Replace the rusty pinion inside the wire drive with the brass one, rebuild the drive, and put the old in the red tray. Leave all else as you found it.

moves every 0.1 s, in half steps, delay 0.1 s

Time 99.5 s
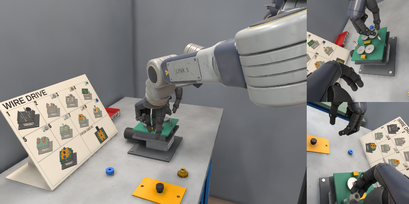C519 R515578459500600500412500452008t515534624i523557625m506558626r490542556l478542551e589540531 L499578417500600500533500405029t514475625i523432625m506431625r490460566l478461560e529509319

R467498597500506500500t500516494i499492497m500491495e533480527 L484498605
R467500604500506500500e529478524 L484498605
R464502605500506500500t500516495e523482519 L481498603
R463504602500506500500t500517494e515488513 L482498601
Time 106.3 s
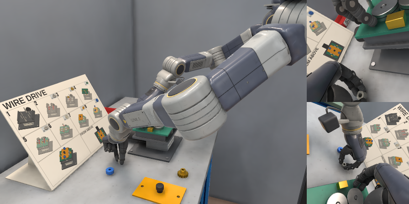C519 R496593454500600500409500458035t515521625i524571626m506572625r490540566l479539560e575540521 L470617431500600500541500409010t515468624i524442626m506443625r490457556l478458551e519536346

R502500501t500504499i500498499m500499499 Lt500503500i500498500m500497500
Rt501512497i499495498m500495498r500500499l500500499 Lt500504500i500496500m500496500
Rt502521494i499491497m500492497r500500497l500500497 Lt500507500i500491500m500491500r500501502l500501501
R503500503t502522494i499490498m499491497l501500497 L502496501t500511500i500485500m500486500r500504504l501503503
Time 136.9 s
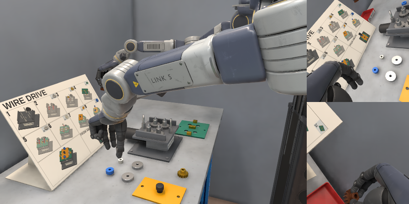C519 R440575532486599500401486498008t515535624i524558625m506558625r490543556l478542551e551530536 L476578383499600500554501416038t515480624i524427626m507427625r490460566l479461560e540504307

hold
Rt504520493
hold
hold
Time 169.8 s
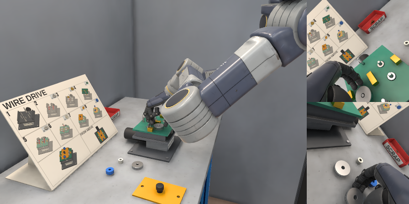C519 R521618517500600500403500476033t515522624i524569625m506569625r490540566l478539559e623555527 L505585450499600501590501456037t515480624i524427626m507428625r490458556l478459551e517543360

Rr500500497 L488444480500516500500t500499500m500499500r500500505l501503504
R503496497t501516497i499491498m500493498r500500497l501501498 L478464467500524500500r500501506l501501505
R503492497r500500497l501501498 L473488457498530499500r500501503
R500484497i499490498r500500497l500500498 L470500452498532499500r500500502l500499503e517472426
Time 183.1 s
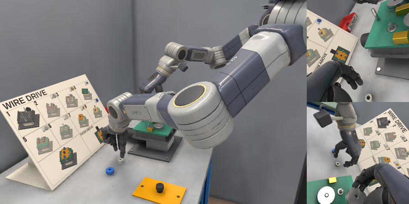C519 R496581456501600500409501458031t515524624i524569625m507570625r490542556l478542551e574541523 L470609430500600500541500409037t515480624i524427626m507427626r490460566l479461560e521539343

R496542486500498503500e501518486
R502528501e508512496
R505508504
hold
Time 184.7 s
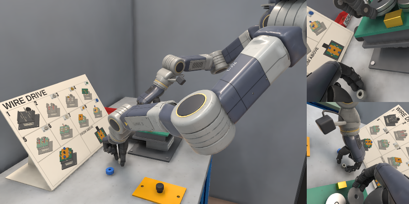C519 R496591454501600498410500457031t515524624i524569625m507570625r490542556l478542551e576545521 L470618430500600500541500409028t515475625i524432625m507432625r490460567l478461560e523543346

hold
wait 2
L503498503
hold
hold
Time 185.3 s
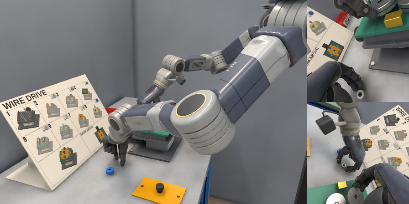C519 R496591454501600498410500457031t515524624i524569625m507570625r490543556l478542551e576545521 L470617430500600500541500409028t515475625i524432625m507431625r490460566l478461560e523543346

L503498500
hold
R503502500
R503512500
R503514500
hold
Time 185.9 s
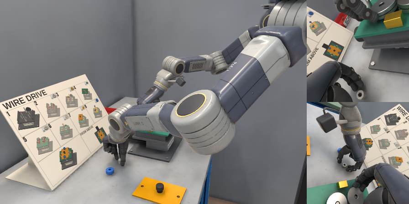C519 R496593454501600498410500457031t515524624i524569625m507570625r490543556l478542551e576546520 L470617430500600500541500409028t515475625i524432625m507431625r490460566l478461560e523543346

R503500500
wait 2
R503500500498502499500t501511498i499495499m500495499 Lt500494499i500507500m500508500
Rt501500500i500499500m500499500 Li500510500m500511500
R503500500500500500500t500499500i500502500m500501500 Lt500495500i500505500m500505500
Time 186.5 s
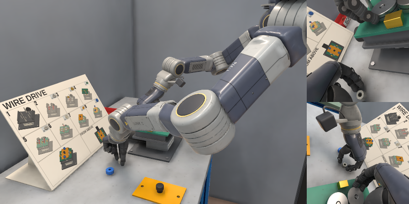C519 R496593454501600497409500458032t515523624i524570625m506571625r490543556l478542551e576546520 L470617430500600500541500409018t515471624i524438625m507438625r490460566l478461560e523543346

Rt500498500i500502500m500502500 Lt500497500i500505500m500504500
R503492500 Lt500497500
R503480500i500501500 Lt500496500
R502462501 Lt500496499m500502499l500500499
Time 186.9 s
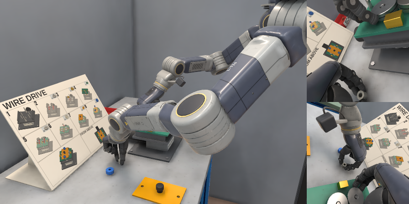C519 R496590454501600497409500458036t515522624i524572625m506573625r490543556l478542551e576546521 L470617430500600500541500409012t515468625i524441626m507441626r490460566l478461560e523543346

R502446504i500501500r500499501l500499501e487474513 Lt501488496i499506498m499506497r500499498l501500498
R502438523t500499500r500497503e492468522 Lt502480493i498510496m499509495r500500497l501500497
R505444545r500498506l500499504e507472529 Lt503480492i497511495m499510495r500500497
R506466575502500501500 Lt503480492i497512495r500500497l501500497
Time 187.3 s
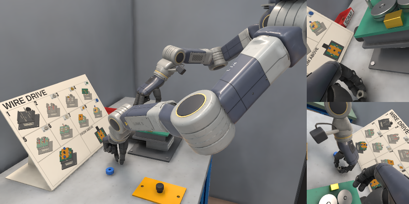C519 R496578461501600497409500458037t515521624i524573625m506573625r490540560l478540554e575540525 L470618430500600500541500409007t515465623i524442625m506443624r490460563l479461557e523543346

R508488597r500500503l501499506 L503494500t503480493r500500497
R511500607r500500502l501499504 L503484500t502481493r500500497l501500498
R510506608503502500500r500500502l501499504e552496532 L503472500r500500497l500500498
R508518604r500500502e547498525 L503446500e487472487
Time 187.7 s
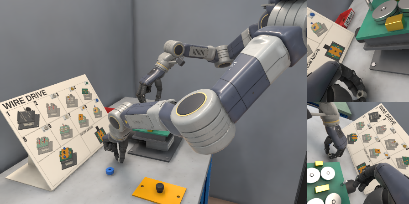C519 R497578482500600499409500458037t515521624i524573625m506573625r490540563l478539558e587540533 L470614430500600500541500409007t515465623i524442625m506443624r490460560l479461554e523542345

R507532596r500500502e544506515 L503422500m500509496r500499498l500499498e483460483
R506554585r500500502e539516503 L505408504e481456485
R507574570502502501500e531524494 L507404511e480454489
R506588549 L514408524i497513495r500499498l500499499e477456499
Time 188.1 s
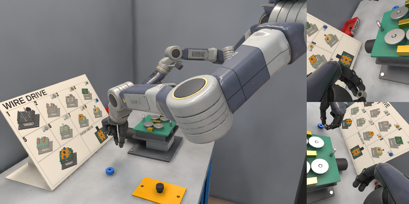C519 R499590501500600499409500459037t515521624i524573625m506573625r490540566l479539560e596543534 L471596431499600500541500409007t515465623i524442625m506443624r490459558l479460552e519532340

R503592531 L524414540500502500500e473460514
R503580515 L534432559500506500500e469466529
R502558504 L541452573500506500500r499498499l500499499
R503532500 L545472581498506499500
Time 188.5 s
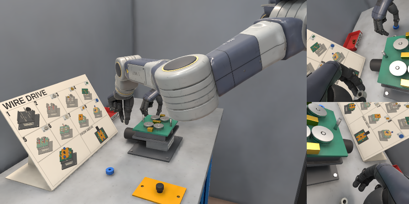C519 R499608505500600499409500459037t515521624i524573625m506573625r490540566l479539560e598549530 L479580446500600500537500407007t515465623i523442625m506443625r490458556l478458551e513525346

L547484585501506498500
L550494585501506498500e476496568
L546500579500506500500e480494566
L533514555e490504551
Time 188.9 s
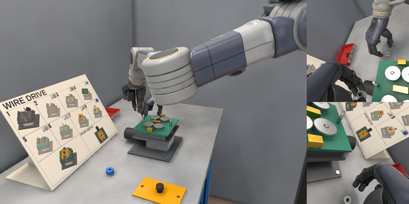C519 R499609505500600500409500459037t515521624i524573625m506573625r490540566l479539560e598550530 L488579462500600500533499406007t515465623i523442625m506443625r490457556l478458551e508524360

L518526528502502501500
L508518509
L504504501
hold
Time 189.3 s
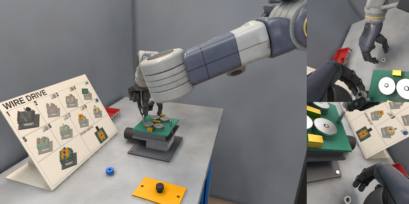C519 R499609505500600500409500459037t515521624i524573625m506573625r490540566l479539560e598550530 L490583466500600500533500405007t515465623i523442625m506443625r490457556l478458551e508526364

hold
hold
hold
R501520498t500504500i500495500m500496500 L501502496503500505500
R503538500 L502506494508500509500
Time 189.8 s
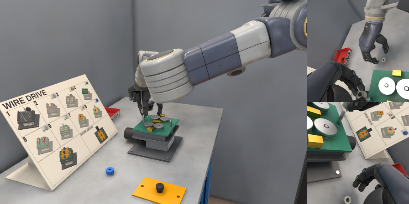C519 R499612505500600500409500459033t515523624i524570625m506571625r490540566l479539560e598550529 L490583466497600502533503405008t515465623i523442625m506443625r490457556l478458551e508526363

R501538498t500501500i500499500m500499500 L501508496
R501530498t500505499i500498499m500498499r500500499l500500499 L500510497503500503500
R503516500t500501500i500499500m500499500r500501500l501500500 L503510500
R503504500t500505499i500496499m500497499l500500499 L503510500
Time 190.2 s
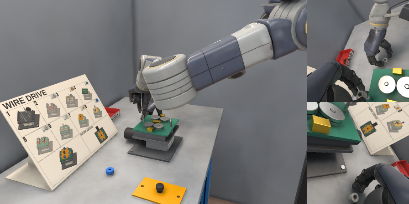C519 R499617505500600500409500459027t515526624i524568625m506569625r490540565l479539559e598553527 L490585466495600504532506406008t515465623i523442625m506443625r490457556l478458551e509529361

Rt501512497i499493498m500493498r500500497l500500498
Rt500499501i500501501m500500501r500500501l500500501
Rt500502500i500500501m500499500r500499500l501500500
Rt499493502i500504501m500504501r500500502l500500501
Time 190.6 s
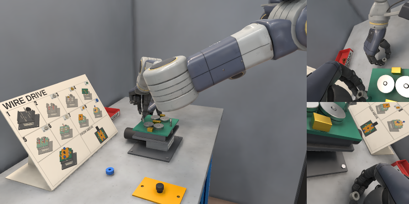C519 R499618505500600500409500459021t515530623i523566625m506566624r490540566l479539559e598553527 L490586466495600504532506406008t515465623i523442625m506443625r490457556l478458551e510529361

Ri500502500
Rm500502501
L503500497
L501500496
hold
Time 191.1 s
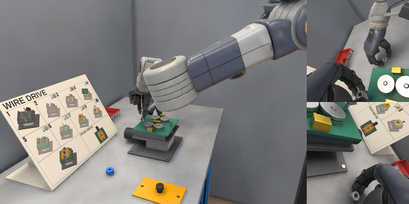C519 R499618505500600500409500459027t515526624i523568625m507568625r490540566l478539559e598553527 L490586466495600504532506406008t515465623i523442625m506443625r490457556l478458551e510529361

L501498498
hold
hold
L501506498
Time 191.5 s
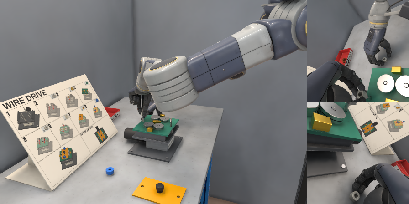C519 R499618505500600500409500459027t515526624i523568625m507568625r490540566l478539559e598553527 L490586466495600504532506406008t515465623i523442625m506443625r490457556l478458551e510529361

L501514498
L501518498
L501516498
L503510497
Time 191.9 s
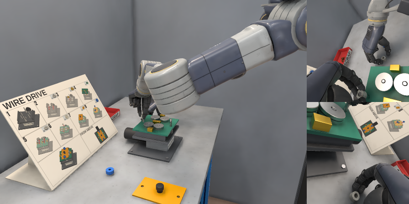C519 R499618505500600500409500459027t515526624i523568625m507568625r490540566l478539559e598553527 L490589466495600504532506406007t515465623i523442625m506443624r490457556l478458551e510531361

hold
hold
hold
L501498498
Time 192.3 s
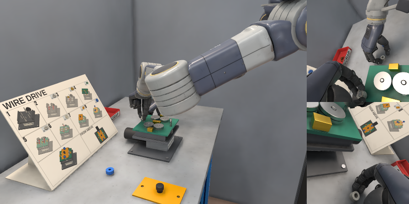C519 R499618505500600500409500459027t515526624i523568625m507568625r490540566l478539559e598553527 L490590466495600504532506406007t515465623i523442625m506443625r490457556l478458551e510532361

hold
L501502498e496494505
L501508498
L501512498
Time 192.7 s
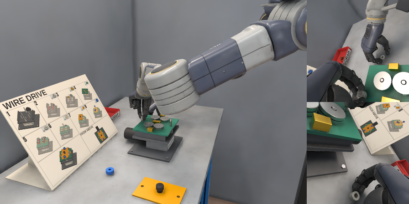C519 R499618505500600500409500459027t515526624i523568625m507568625r490540566l478539559e598553527 L490591466495600504532505406007t515465623i523442625m506443625r490457556l478458551e510531361

L501514498
L501510498
hold
Lt502481493i498514495m500508497
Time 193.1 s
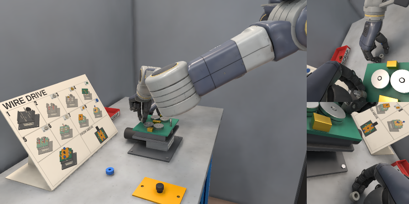C519 R499617505500600500409500459027t515526624i523568625m507568625r490540566l478539559e598553527 L490593466495600504532506406007t515465623i523442625m506443625r490457556l478458551e511532362

hold
hold
Rt500506500i500492500m500491500 Lt501490497i498507498m499504498
R500498497i500490500m500490500 Lt501500500i499499500m499500500
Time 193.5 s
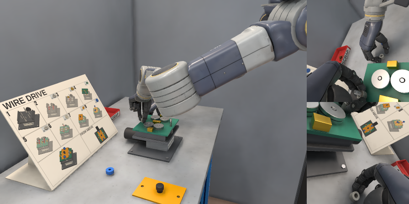C519 R499618505500600500409500459024t515527624i524566625m507566626r490540566l478539559e598553527 L490593466495600504532506406008t515465624i525442625m507443625r490457556l478458551e511532362

Rt500505500i500495500m500494500 Lt500501500i499498500m500499500
Rt500504500i500496500m500497500 Lt500502500i500497500m500497500
Rt500504500 L503492497t500503500i500497500m500496500
Rt500503499i500498499m500498499 L503482497t500506500i500494500m500492500r500501502l500501501
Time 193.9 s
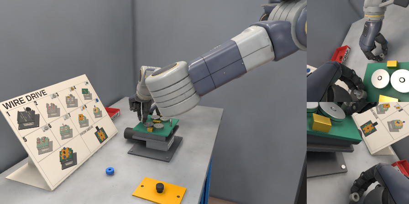C519 R499617505500600500409500459012t515532625i524559626m507559626r490540566l478539559e598553527 L490593465495600504532505406014t515468624i524438626m506440625r490457556l478458551e511532361

Rt501511496i499495498m499494497r500500498l501501498 L503462500t500504500r501503503l501503503
Rt502519492i498491496m499490495r500500497 L503444497m500496500r500502506l500501504
Rt502520492i498490496m499490495r500500497l501501497 L506438477r500501504l500501503e491466480
Rt502519493i498489496m500489495r500500497 L511442455498500499500l500499504
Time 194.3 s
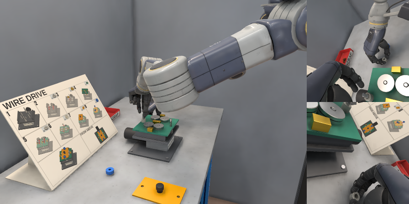C519 R499618505500600500409500459008t515535623i524558625m506558625r490540563l479540557e598553527 L490580462495600504532505406023t515472624i524433626m506433625r490460561l478460555e509527359

R501496498r500500497l500500498 L517466426r500500502l501501504
R501492498r500500497l500500498 L522488404498502499500r500500502l501501504
R503484497t501519493r500500497l500500498 L523500395497502497500r500500502e542496410
R503472497 L522500394498502496500r500500502e551490410
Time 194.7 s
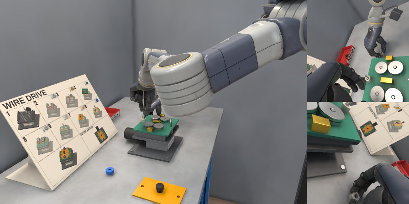C519 R499616505500600500409500459008t516535623i524558625m507558625r490540560l479540554e598552527 L494578445496600503532504405024t515472624i524433626m506433625r490460564l479461559e516525341

R501448498i498490496r500501497l500501498 L522500394r500500502e559488412
R500424500e497470526 L523500395497502497500r500500502
R504408495e494464529 L523500395497502497500
R507402488500498500500r500501499l500501498e494466526 L523504395497502497500
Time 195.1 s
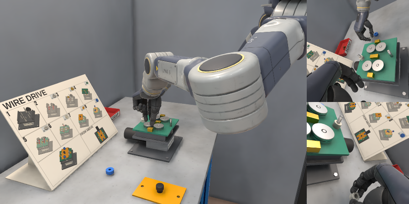C519 R499601505500600500409500459008t515535623i524558625m507558625r490541557l478541552e598547532 L499578421498600502531503405024t515472624i524433626m506433625r490460566l479461560e531522321

R513406472e494470521 L522514397497502497500
R519416454500498500500e492472516 L521526401
R526434436501496498500r499501499 L519546410498502499500
R530454422498496499500 L518566424498502496500
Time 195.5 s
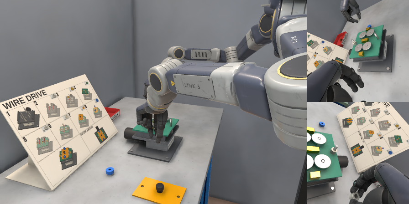C519 R503583495500600501409500457008t515535623i524558625m507558625r490542556l478542551e597541536 L503584400499600501530501405024t515472624i524433626m506433625r490460566l479461560e551522309

R532474413498496499500 L512584448
R535488410500494500500 L507592467
R536494408500494500500 L504580483e512534510
R537498407498496499500 L502558494e500522510
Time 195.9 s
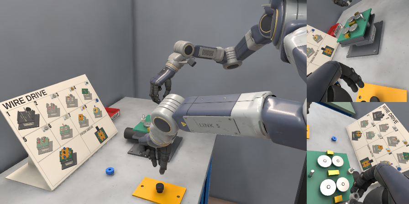C519 R510579475500600500411500454008t515535623i524558625m507558625r490543556l478542551e594543533 L505602391500600501529500404024t515472624i524433626m506433625r490460566l479461560e559530309

R537500407500496500500 L504530498
R535502413500494500500 L503508500
R527514439e480512484
R515524469
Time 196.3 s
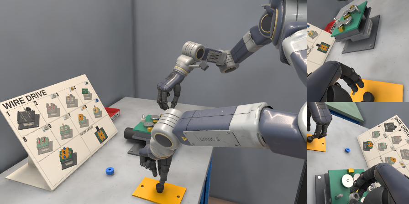C519 R516580457500600500413500451008t515535623i524558625m507558625r490543556l478542551e589547529 L505607391500600500529500404024t515472624i524433626m506433625r490460566l479461560e559532310

R507518488
hold
hold
hold
hold
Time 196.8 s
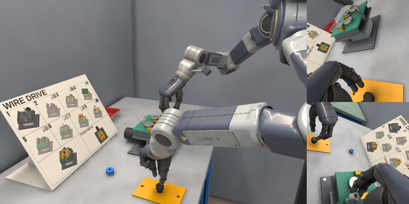C519 R517583456500600500413500451008t515535623i524558625m507558625r490543556l478542551e589548528 L505606391500600500529500404024t515472624i524433626m506433625r490460566l479461560e559532310

hold
R503500503
hold
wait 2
R503502503501500506500 L503520500t500503501i500498500m500498500
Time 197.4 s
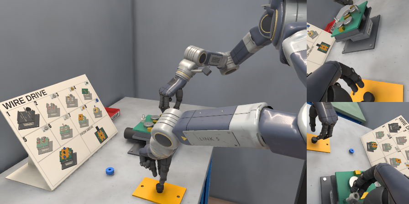C519 R517583456500600500413500451008t515535623i524558625m507558625r490543556l478542551e589548528 L505606391500600500529500404024t515472624i524433626m506433625r490460566l479461560e559532310

R503504503501500511500 L503540500
R504506501501500508500 L503540503
R503508500 L502530501
R502510501 L503516500499502502500
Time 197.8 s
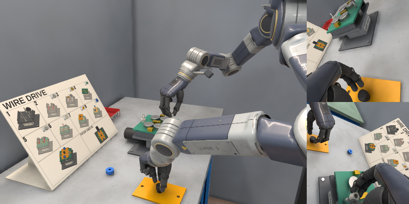C519 R517584456495600501413496451008t515535623i524558625m507558625r490543556l478542551e592550527 L505615391500600500529500404028t514475625i524431626m506432625r490460566l479461560e559536312

R502510501
L502498501
hold
R503500500
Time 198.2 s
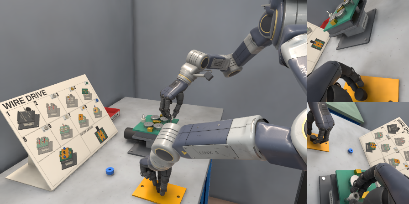C519 R517586456495600501413496451008t515535623i524558625m507558625r490543556l478542551e593550527 L505615391500600500529500404029t514475625i524431626m506432625r490460566l479461560e559537312

hold
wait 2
Rt500518493
hold
L503500503
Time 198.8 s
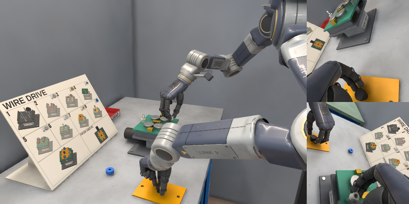C519 R517586456495600501413496451008t515535623i524558625m507558625r490543556l478542551e593550527 L505615391500600500529500404029t514475625i524431626m506432625r490460566l479461560e559537312

hold
L502498501
hold
R502502501
R502510501
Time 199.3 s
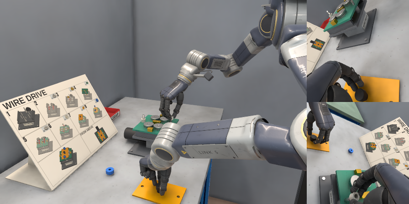C519 R517586456495600501413496451008t515535623i524558625m507558625r490543556l478542551e593550527 L505615391500600500529500404029t514475625i524431626m506432625r490460566l479461560e559537312

R503516500
R503518500
R504514501
hold
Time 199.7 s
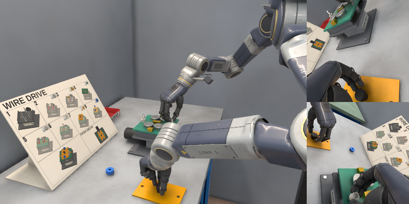C519 R517590456495600501413496451008t515535623i524558625m507558625r490543556l478542551e594552526 L505615391500600500529500404029t514475625i524431626m506432625r490460566l479461560e559537312

R502500501
hold
hold
R502504501
R502512501
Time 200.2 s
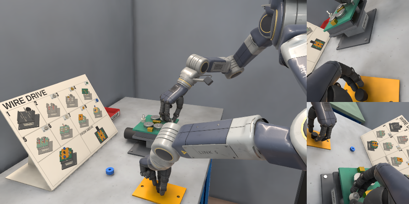C519 R517590456495600501413496451008t515535623i524558625m507558625r490543556l478542551e595552526 L505615391500600500529500404029t514475625i524431626m506432625r490460566l479461560e559537312

R503516500
R503514500
hold
hold
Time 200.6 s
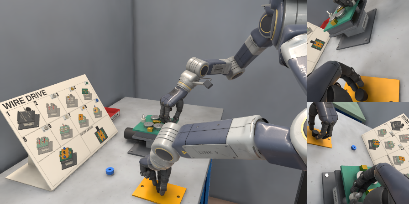C519 R517593456495600501413496451008t515535623i524558625m507558625r490543556l478542551e596553526 L505615391500600500529500404029t514475625i524431626m506432625r490460566l479461560e559537312

hold
Rt500509497i499495498m499494497 Lt501493500i500506500m500505500
R502500501t500499500i500499500m500499500
Rt500499500i500502500m500502500 L503500500t500493500i499507500m500505500
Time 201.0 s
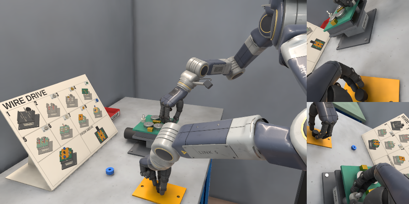C519 R517593456495600501413496451010t515534624i524558625m506558625r490543556l478542551e596553526 L505615391500600500529500404020t515471625i524436626m506435625r490460566l479461560e559537312

Rt500498500i500503500m500503500 Lt500499500i499505500m500505500
R503492500t500497500i500504500m500504500 Lt500497499i499503499m500501500
R503482500t500495500i500506500m500507500r500499502l500499501 Lt501488497i499506498m500504498r500500499l500500499
R503462500r501497503l501498505 Lt502479493i499509496m500507496r500500497l501500497
